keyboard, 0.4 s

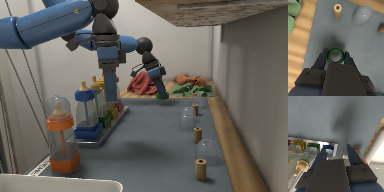R -96 144 631, 0 100 0, 17 0 -99, 66. L 74 249 1036, 34 94 -2, -8 0 -100, 55. Base. Camera 306, -1 24 97, 100 5 0

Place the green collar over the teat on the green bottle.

L> a48 r47 s57 e9 x3
